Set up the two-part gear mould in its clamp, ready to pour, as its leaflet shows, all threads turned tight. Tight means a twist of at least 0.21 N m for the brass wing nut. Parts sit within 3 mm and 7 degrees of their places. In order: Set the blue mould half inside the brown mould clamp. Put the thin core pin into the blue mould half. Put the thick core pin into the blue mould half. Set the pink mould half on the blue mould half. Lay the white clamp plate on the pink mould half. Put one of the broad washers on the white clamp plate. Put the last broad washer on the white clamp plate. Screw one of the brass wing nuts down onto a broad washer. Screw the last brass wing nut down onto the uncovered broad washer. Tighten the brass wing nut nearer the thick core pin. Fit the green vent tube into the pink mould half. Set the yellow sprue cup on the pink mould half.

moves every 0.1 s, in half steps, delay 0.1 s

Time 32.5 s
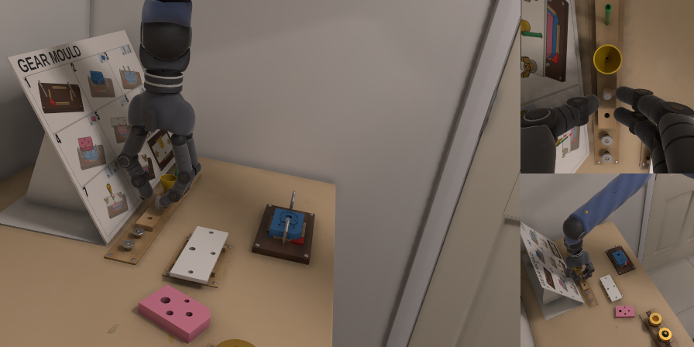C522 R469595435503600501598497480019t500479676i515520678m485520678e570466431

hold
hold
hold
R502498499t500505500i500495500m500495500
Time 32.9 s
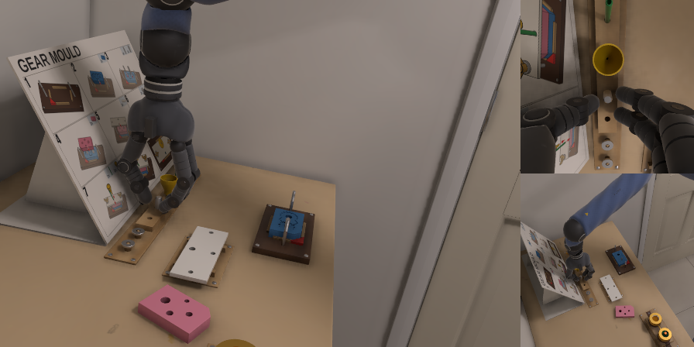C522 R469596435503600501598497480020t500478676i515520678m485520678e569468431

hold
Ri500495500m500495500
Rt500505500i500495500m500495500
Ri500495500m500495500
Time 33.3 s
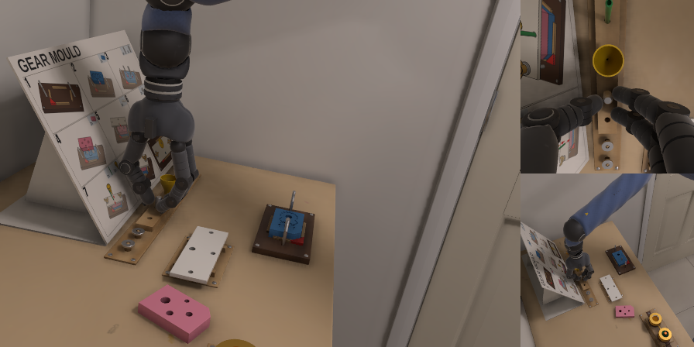C522 R469597435503600501598497480010t500483676i515515678m485515678e569468431

Rt500504500i500495500m500495500
Rt500499500i500500499m500495500
Rt500499500i500500499m500495500
Rt500504498i500496498m500499499
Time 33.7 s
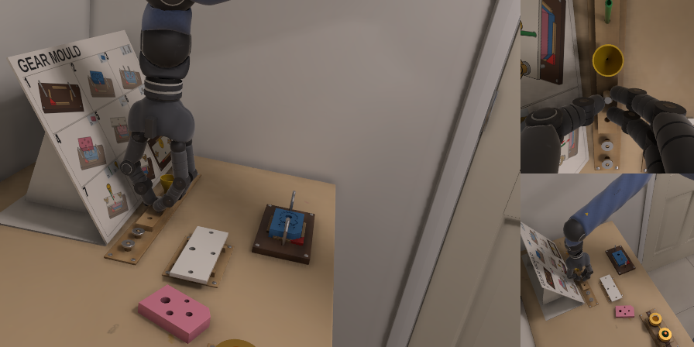C522 R469597435503600501598498480005t500485677i515513678m485509678e569468431

Rt500506498i500495499m500500499
R501488497
R502474496
R508466497t500503499i500495498
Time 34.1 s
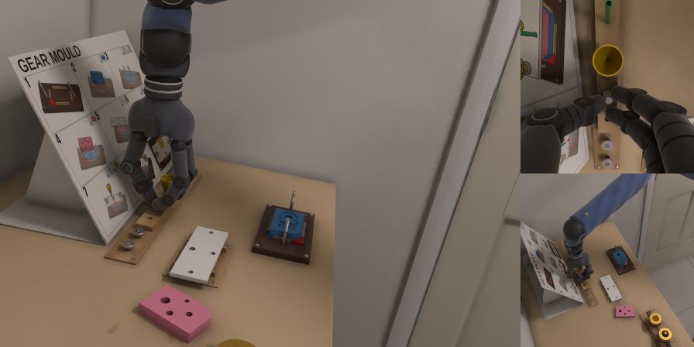C522 R469595435503600501598497480002t500487676i515513679m485509677e569468431

R521468498500498500500
R547474498e534480523
R578478502500496500500e562476540
R606480505500494500500e588478555
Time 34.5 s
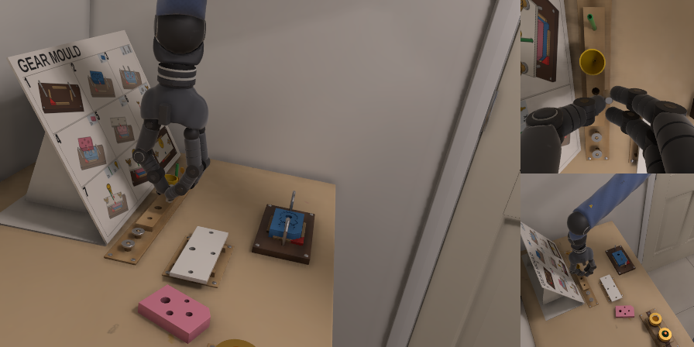C522 R476590436503600501598498481002t500487676i515513678m485509677e575463435

R621482507500494500500e599482557
R628484505499494498500
R625484504499494498500
R625486504499494498500
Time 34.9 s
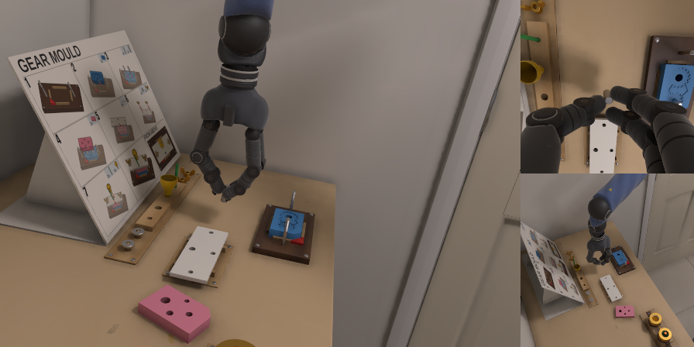C522 R501587437502600502599498485002t500487676i515513678m485509677e597457447

R622488504499494498500
R604498501499494498500e591500529
R573506502e563504519
R543512500498498497500e527510509
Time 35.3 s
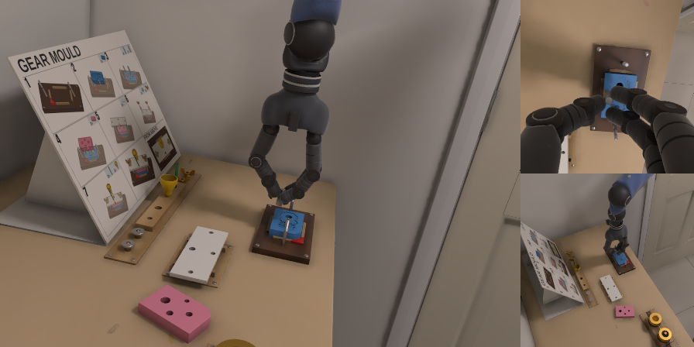C522 R525586439501600502599499489002t500487676i515513678m485509677e620456455

R516512499e510510505
R503508498e498508501
R501504497
R501500497
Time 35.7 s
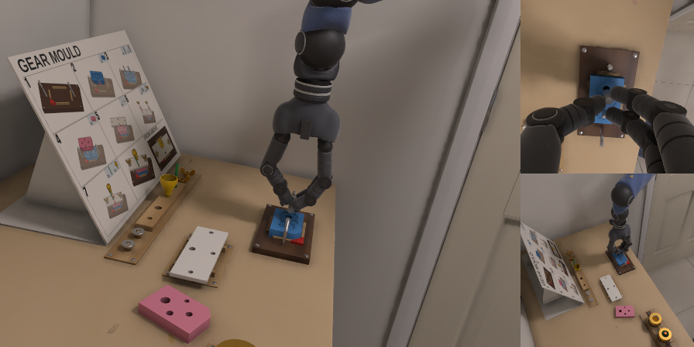C522 R528589439503600501599497490002t500487676i515513678m485509677e624457457

hold
hold
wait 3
R499498496
hold
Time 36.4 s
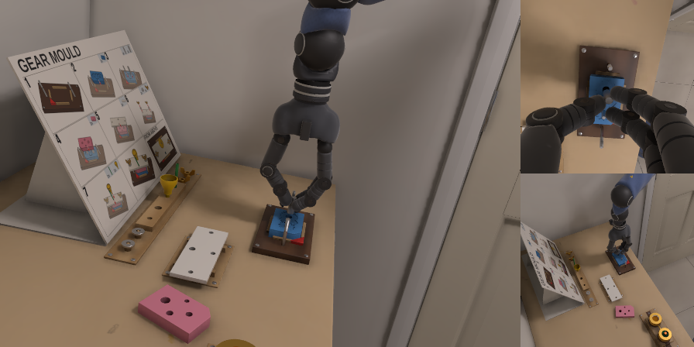C522 R528589439503600501599497490002t500487676i515513678m485509677e624457456

R498496497
R498496497501500502500
R501496497
hold
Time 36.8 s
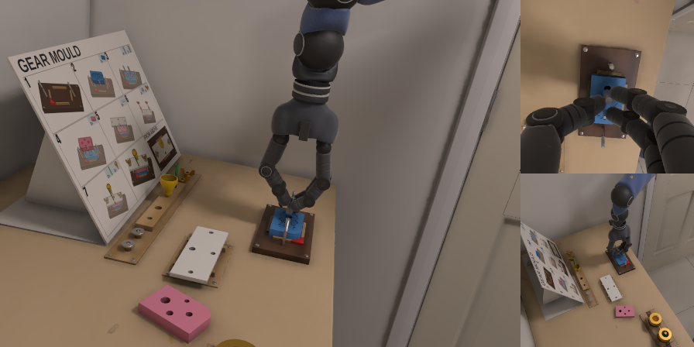C522 R528589439502600501599498490002t500487676i515513678m485509677e623457456

R500504500
R498512501501500497500
R500512500
R501508497
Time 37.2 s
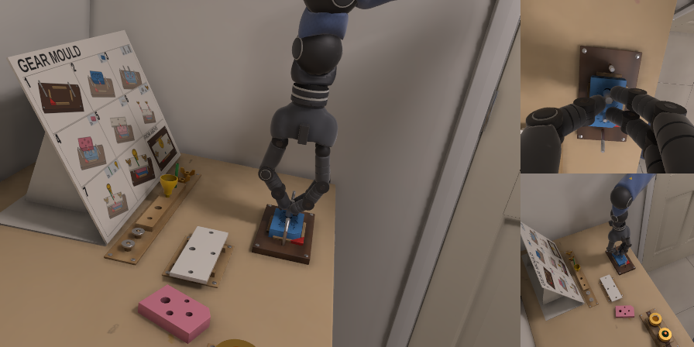C522 R528591439503600501599497490002t500487676i515513678m485509677e623458456

R501508497
R501508497
hold
hold
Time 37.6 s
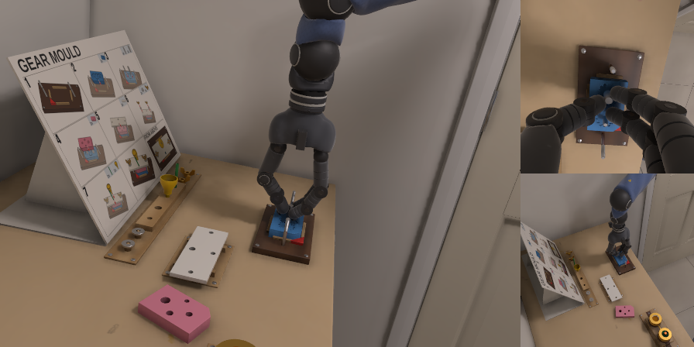C522 R528593439503600501599497490002t500487676i515513678m485509677e622459456

hold
Rt500501500i500497499
Rt500501500i500499500
Rt500499500i500502500m500502500
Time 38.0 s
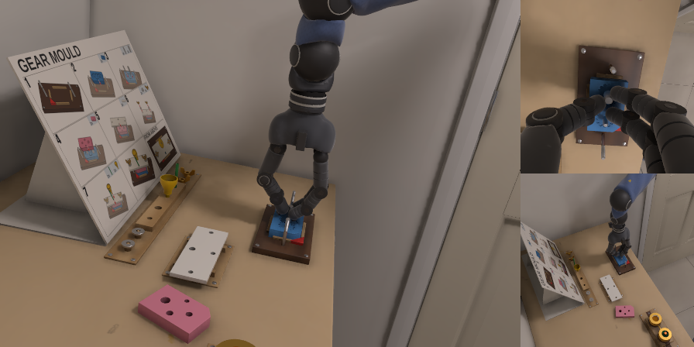C522 R528593439503600501599497490002t500486677i515513678m485509677e622459456

R502494499t500497500i500503500m500503500
Rt500496499i500504499m500505500
R502490496t500492500i500507500m500510501
R502478496t500485500i500515500m500518501
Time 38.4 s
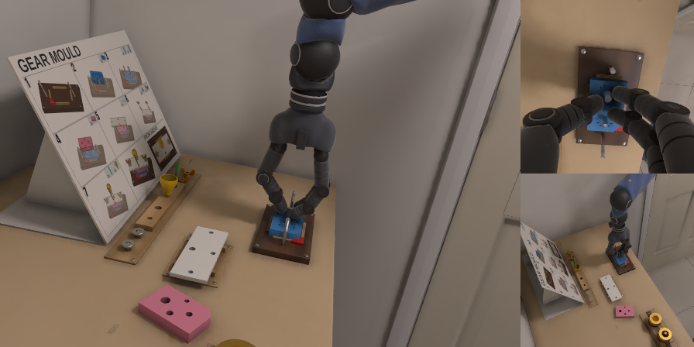C522 R528593439503600501599497490009t500483676i515517678m485512677e622459456

R499462496t500478500i500521500m500522500
R498458494500498500500t500478500i500522500m500523500
R494462487500496500500m500517500
R481468464500484500500e477482491
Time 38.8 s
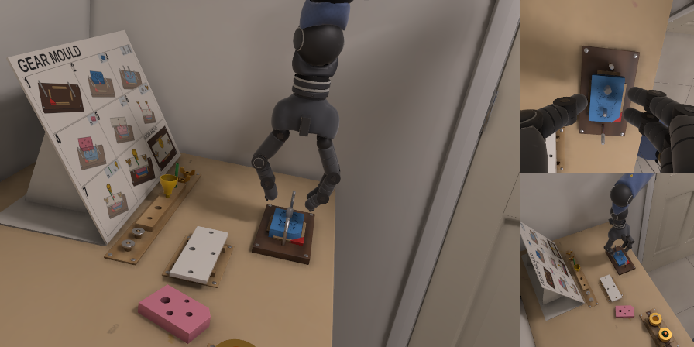C522 R528586439503600501600497491056t500459677i515539678m485537678e623456456

R466474436500472500500e453478483
R451484410500460500500e433486477
R443496394498452501500e419494472
R437504386498448501500e412496467
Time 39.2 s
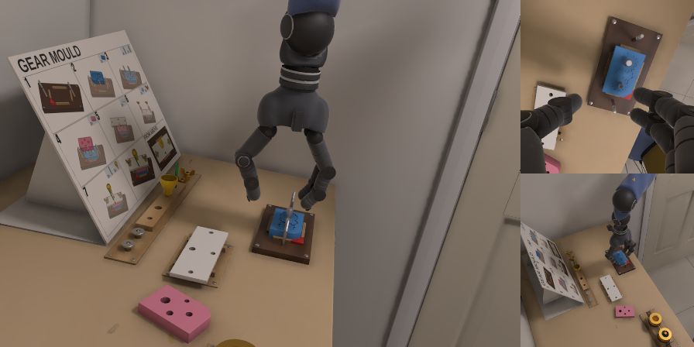C522 R520582425503600502599497514066t500455677i515543678m485543678e615452453

R437506386497448502500e411498463
R440506386497448502500
R440506386498448501500
R438508387499448503500
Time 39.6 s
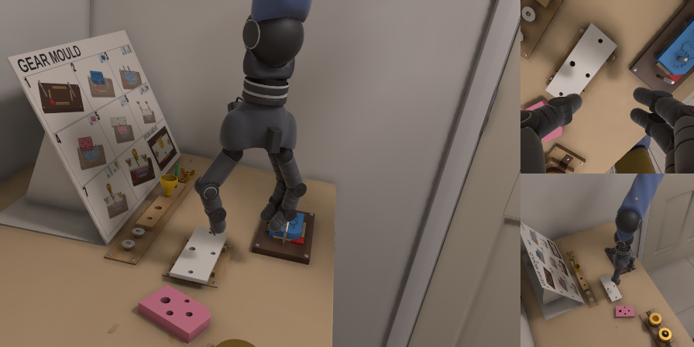C522 R506584401502600501587498550066t500455677i515543678m485543678e596450445

R438512387499448503500e410504447
R441518392499452503500e412506443
R448524403499456503500e422512446
R465534432498468501500e445524464
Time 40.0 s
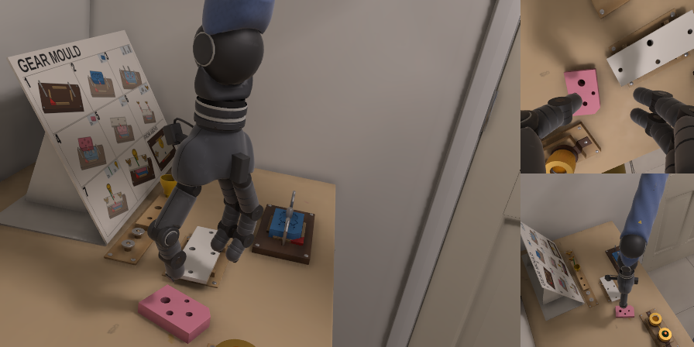C522 R493588378500600501563499578066t500455677i515543678m485543678e576450433

R480536463498482501500e469528482
R493526486e488522496
hold
hold
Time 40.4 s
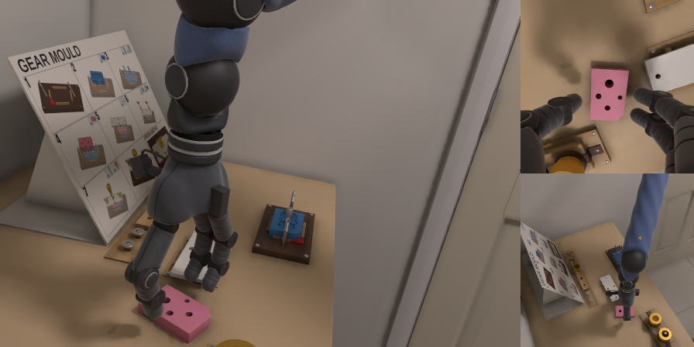C522 R489594371500600500553500585066t500455677i515543678m485543678e567454427

hold
R501506497
R502518499
R502528499
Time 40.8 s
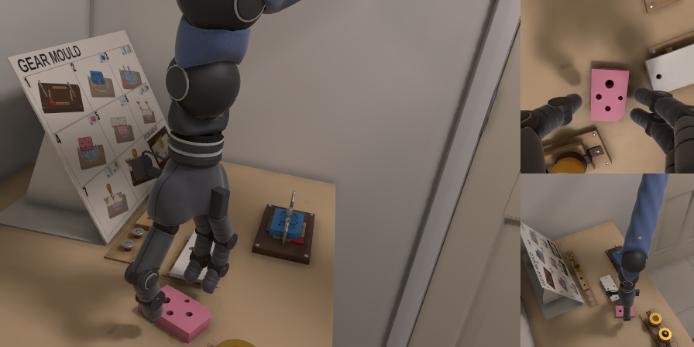C522 R489595371500600500553500585066t500455677i515543678m485543678e566455427

R501530497
R502518496
hold
hold
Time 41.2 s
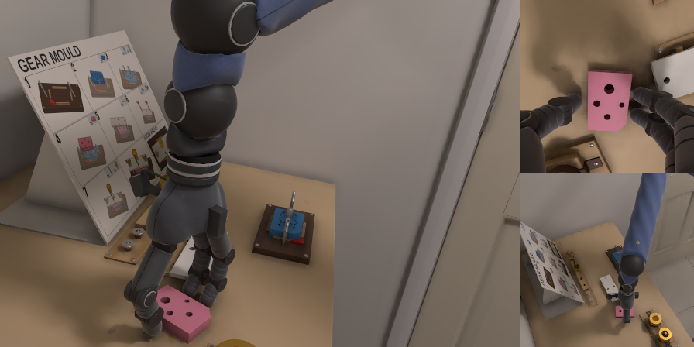C522 R490601371500600500553500585066t500455677i515543678m485543678e565459427

hold
Rt500504500i500496500m500496500
Rt500505500i500495500m500495500
Rt500505500i500495500m500495500
Rt500505500i500495500m500495500
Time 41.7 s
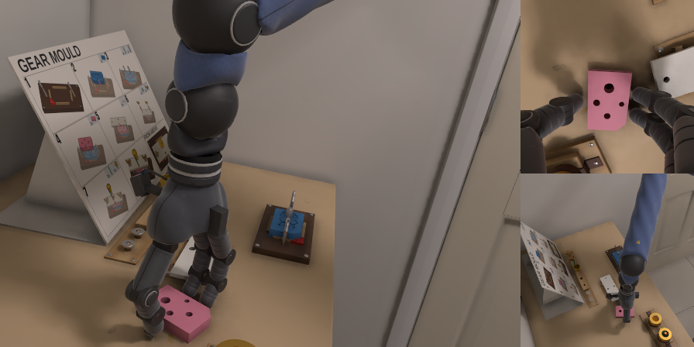C522 R490601371500600500553500585061t500458677i515541678m485541678e566459427

Rt500505500i500495500m500495500
Rt500505500i500494500m500495500
Rt500501500i500499500m500499500
Rt500504499i500497499m500497499
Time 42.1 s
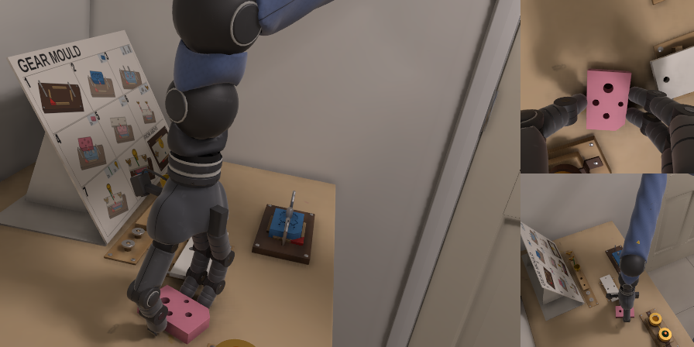C522 R490601371500600500553500585052t500462677i515536679m485536678e566459427

Rt500509497i500493498m500494498
Rt500513497i500490498m500491498
R501496497i500491498
R501484497i500490498m500491498
R502468499
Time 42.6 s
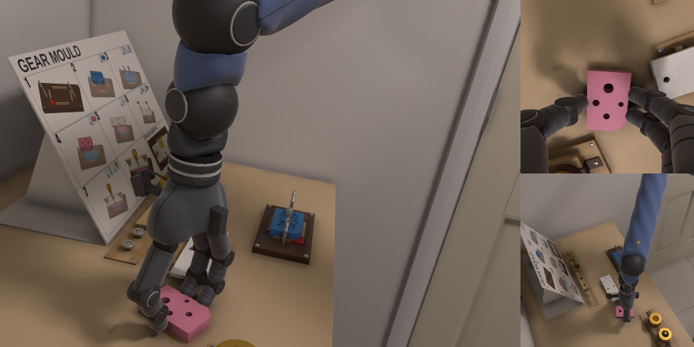C522 R490600371500600500553500585049t500464676i515536678m485535678e566459427

R505446504500504500500
R510428515500510500500
R524420540500522500500
R540422565500534500500e571460542
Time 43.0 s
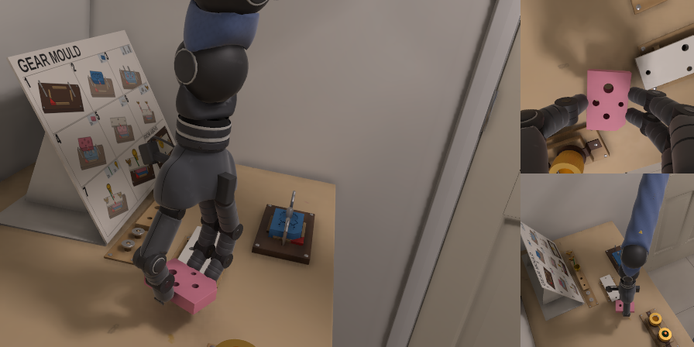C522 R491589373499600500557500582049t500464676i515535678m485535678e569453429

R553440585499544498500e583474551
R561462596499550498500e591492555
R562476603500554500500e594506556
R562480603500554500500e596506552
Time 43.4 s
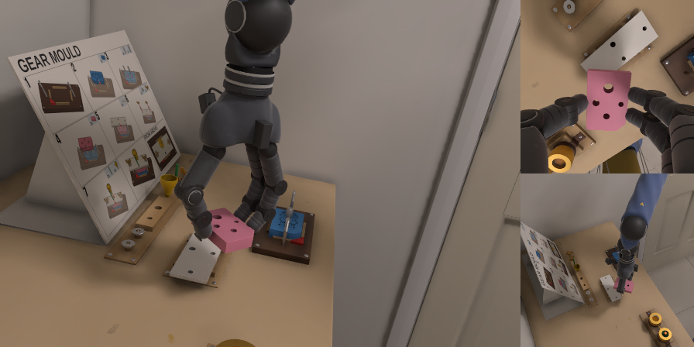C522 R502578392499600500581501559049t500464676i515535678m485535678e587447439

R562482603499554498500e592508545
R562484603501556497500e591508541
R562486603502554499500e591512536
R562494603502554499500e592518535
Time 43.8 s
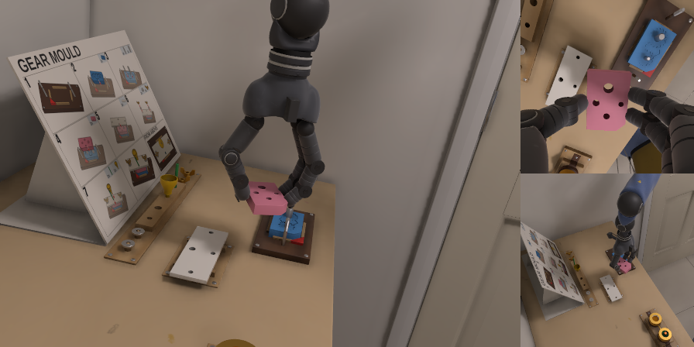C522 R515575415499600500598501522049t500464676i515535678m485535678e608447450

R557516594502550499500e577532531
R549540578502542499500e553538523
R529554548502526499500e526536514
R512552518502510499500e502532506
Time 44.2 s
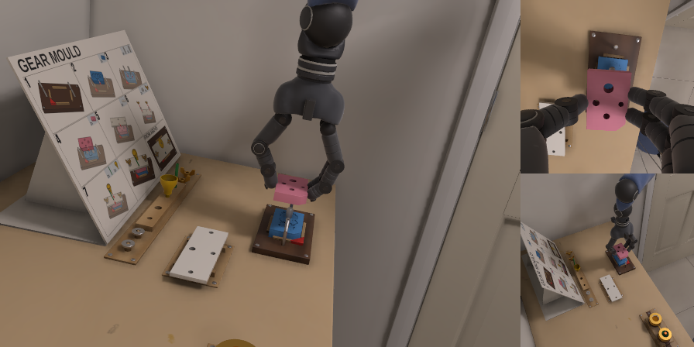C522 R527580434499600500599501488049t500464676i515535678m485535678e625453456

R504536502e495524503
R501516497e497516502
R501502497501500502500e501506502
R502502496
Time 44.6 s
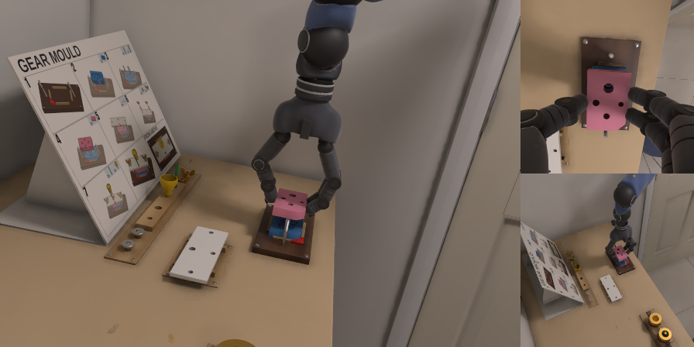C522 R527588435500600500599500486049t500464676i515535678m485535678e625457457

hold
R501498497
hold
hold
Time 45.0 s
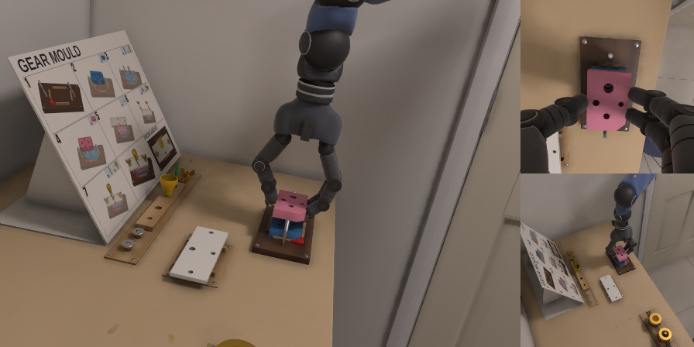C522 R528588436499600500599501486049t500464676i515535678m485535678e625457457

R501502497
R501506497
R501510497
R501508497
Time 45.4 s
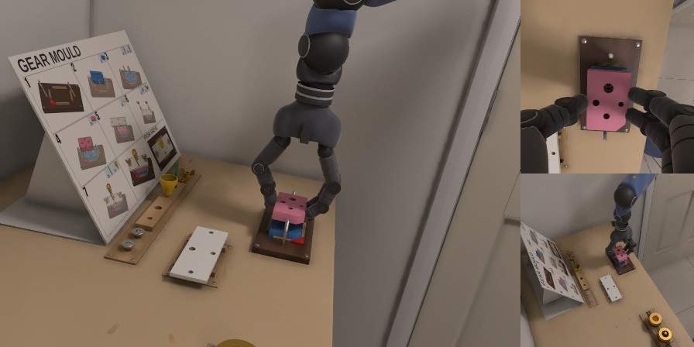C522 R527589436499600500599501486049t500464676i515535678m485535678e625458457

R501508497
R501510497
R501510497
R501510497
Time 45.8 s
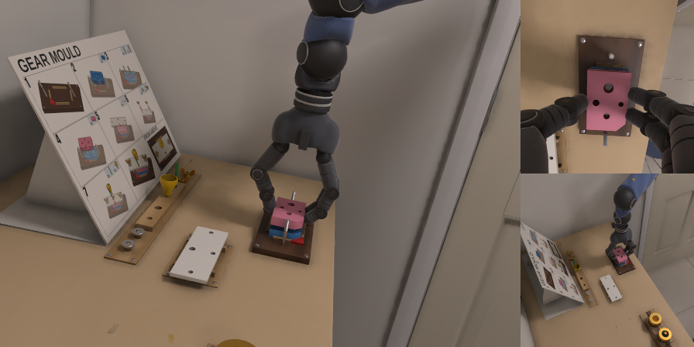C522 R527592436499600500599501486049t500464676i515535678m485535678e625459457

hold
R501500497
hold
hold
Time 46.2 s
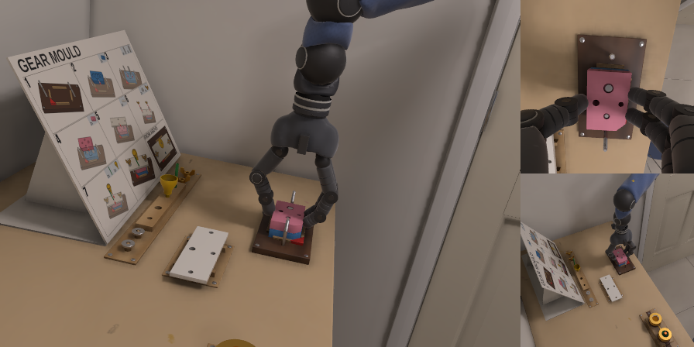C522 R527594436499600500599501486049t500464676i515535678m485535678e624460457

R502496496
hold
R503496498
hold
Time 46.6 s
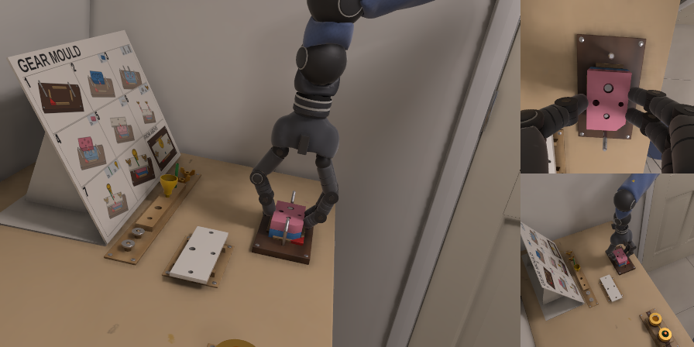C522 R528594435499600500599501486049t500464676i515535678m485535678e624460457

hold
hold
Rt500506499i500495499m500495499
R501496497t500499500i500499500m500499500
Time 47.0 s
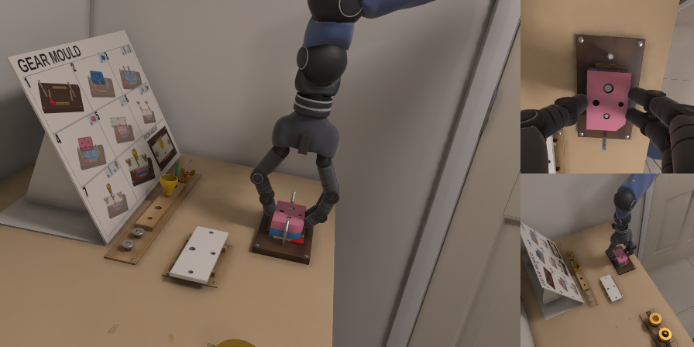C522 R528594436499600500599501486049t500464676i515535678m485535678e625460457

Rt500499500i500502500m500502500
R501494497t500498500i500503500m500503500
Rt500497500i500504500m500504500
R501492497t500495500i500505500m500505500
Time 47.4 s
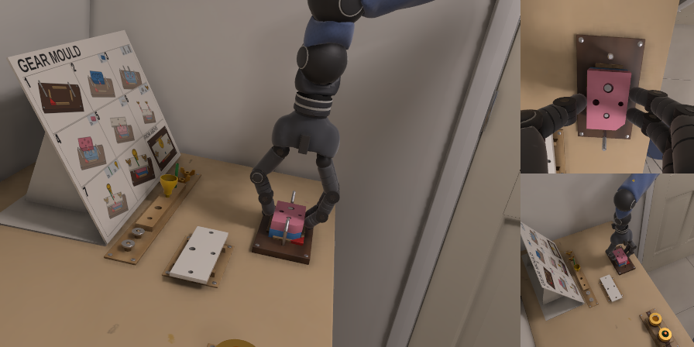C522 R528593435499600500599501486054t500461677i515538678m485538678e625460457

R501480497
R501466497
R499460496
R495462492
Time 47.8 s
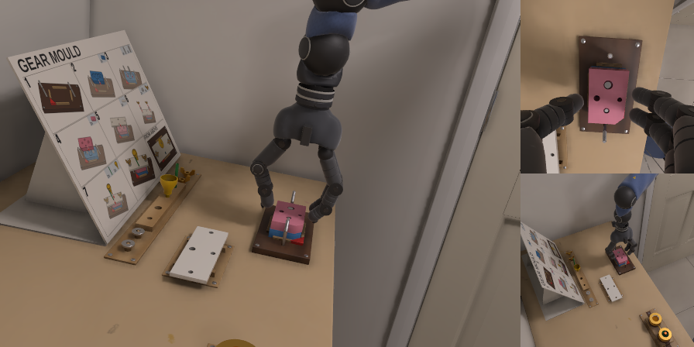C522 R528589435499600500599501486062t500457677i515542678m485542678e626459457

R475460476e475480490
R452462455e449480484
R428478437e416490474
R416498426e400500468
